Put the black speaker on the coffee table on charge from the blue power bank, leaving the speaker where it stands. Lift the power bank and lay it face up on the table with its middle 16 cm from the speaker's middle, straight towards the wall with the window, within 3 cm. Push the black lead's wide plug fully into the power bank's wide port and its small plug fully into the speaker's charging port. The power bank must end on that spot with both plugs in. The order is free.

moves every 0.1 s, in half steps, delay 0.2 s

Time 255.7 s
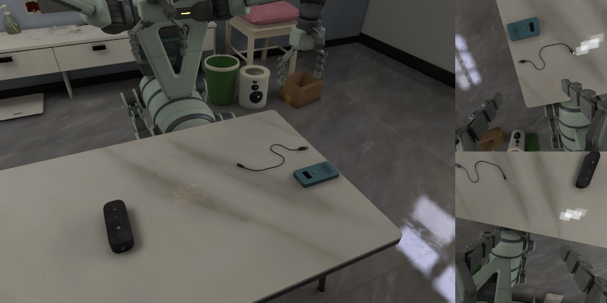C538 R453587468500600500409500459116e369539476 L555606477500600500409500459116e571557559

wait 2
R503502503501500499500
R509504508504502496500 L500500500
R515508511507506493500
R520510514510508494500
R527512519513508491500e508522485
R533514525516510488500
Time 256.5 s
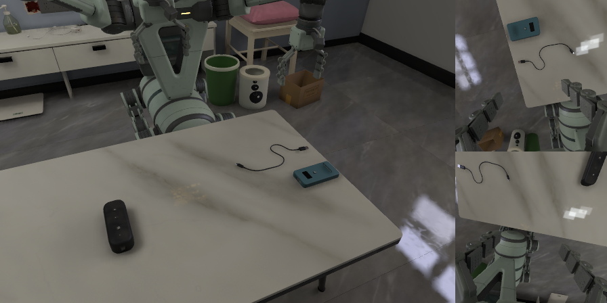C538 R456588470504600505407506463116e370541475 L555606477500600500409500459116e571557559

R537514529521512487500
R541512534525516486500e507530483
R546512537528518486500e508538479
R549508540532520485500e508542479
R553504544536522484500e508548479
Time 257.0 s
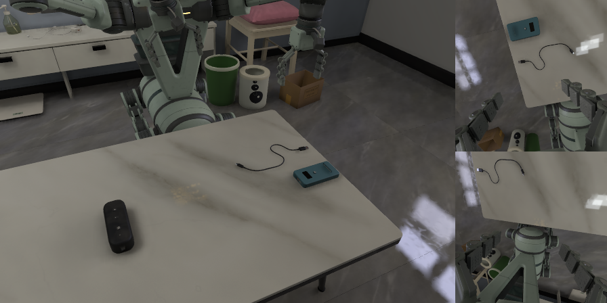C538 R467592479518596524405523478116e373549470 L555606477500600500409500459116e571557559

R555498544542526484500e508552479
R555492544546528486500e510554481
R556484542552530489500e508558482
R556478539556532491500e507566483
R555470532561534491500e506568486
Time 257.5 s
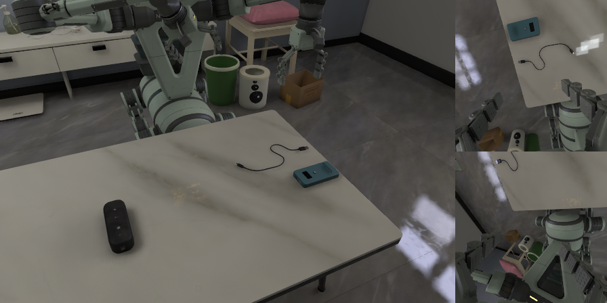C538 R482590491538576552408536515116e375562464 L555606477500600500409500459116e571557559

R552462523567536494500e499572490
R550456511572536497500e499576493
R547452499578534500500e502582496 Le500500500
R542450481583534504500e500582500
R535450464586534506500e493586507
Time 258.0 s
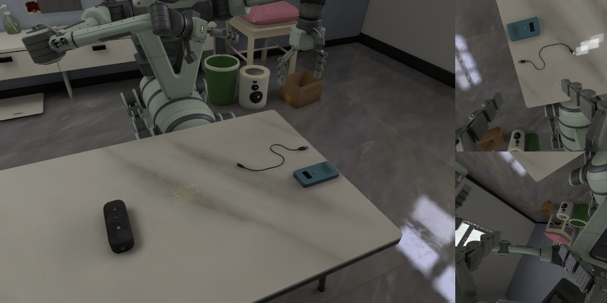C538 R496580496562533571422512562116e377582462 L555606477500600500409500459116e571557559

R529454448592530507500e494588511
R521458439597524507500e493590517
R511464431601518509500e493592522
R500472422606512508500e488592529
R491488409609510508500e487592536
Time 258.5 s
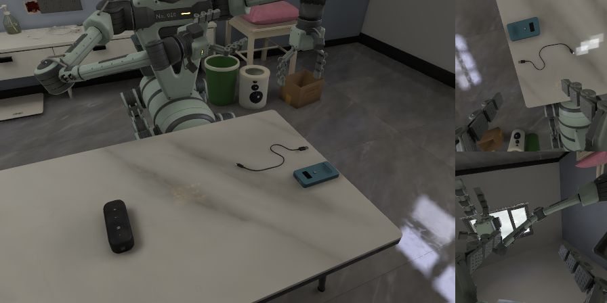C538 R503567481579479558442446561116e375605465 L555606477500600500409500459116e571557559

R485508396611506508500e483588542
R477528387612504505500e483584547
R472552381613502504500e480582553
R464574382613500501500e480578558
R474596387619496501500e484568554
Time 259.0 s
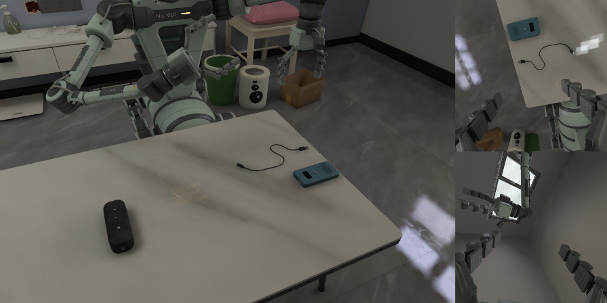C538 R498572452584447510449416483116e370627476 L555606477500600500409500459116e571557559

R531588424613486509500e512528516
R593560479587478519500
R618538518565476528500
R611542532555478534500
R600552540547480538500
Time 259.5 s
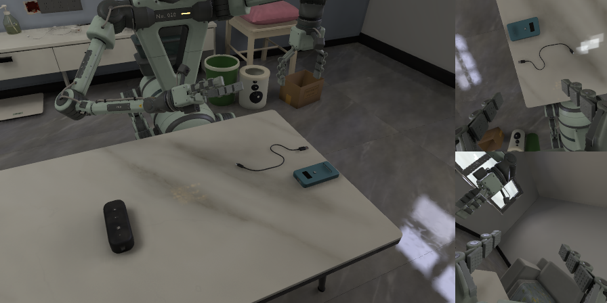C538 R511591437592467479466460415116e376630477 L555606477500600500409500459116e571557559

R587560543544484541500e547426453
R570568542541490546500
R550574541538492549500e540422464
R531574534533496549500e535412467
R514574528530502549500e531412472
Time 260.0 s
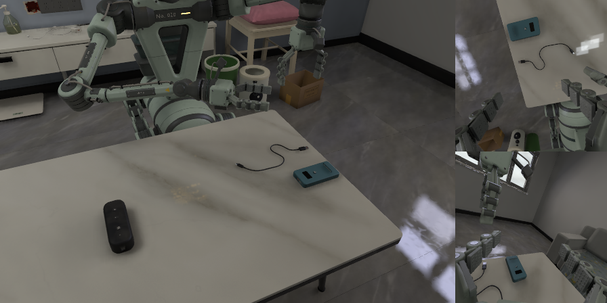C538 R532609448598512486487492401116e388612465 L555606477500600500409500459116e571557559

R499572520527506548500e530418479
R484568512523508547500e526420485
R473560505519512545500e528422489
R463554498516516545500e522430494
R455546492513516542500e520434496
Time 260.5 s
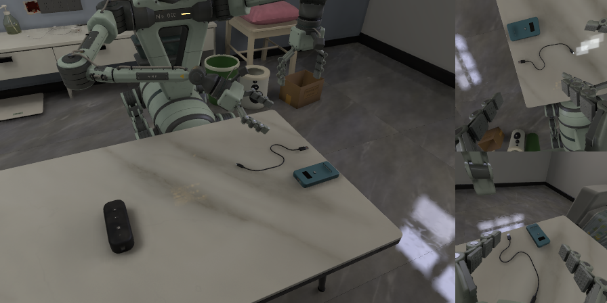C538 R531628453582556488480509403116e395591460 L555606477500600500409500459116e571558559

R451538487512516538500e518434500 Le500498500
R450534486511518536500e515440502
R449522484508520533500e514448504
R449518484505518530500e512454505
R453514483504516526500e511456506
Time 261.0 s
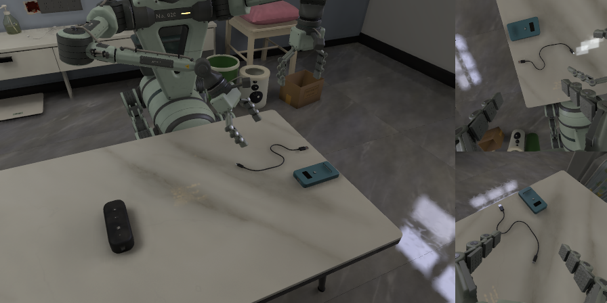C538 R517638449555582484459509409116e399574460 L555606477500600500409500459116e571557559

R456508483503516521500e508462506
R460504485500514518500e505468506
R467502490500512516500e505472506
R474500491502510511500e504480504
R481498493501508510500e504482504
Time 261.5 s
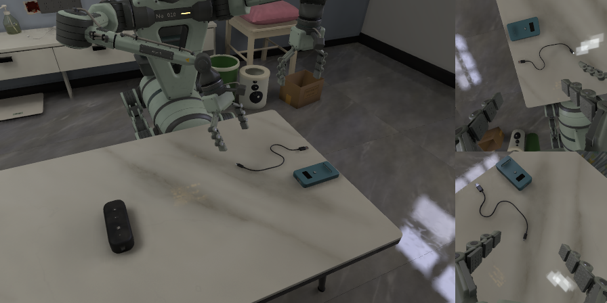C538 R505640445536591479446502416116e401564462 L555606477500600500409500459116e571557559

R488500495e505488503
R496500498500502503500
hold
hold
R503504500500500500460 L499502499497500503460
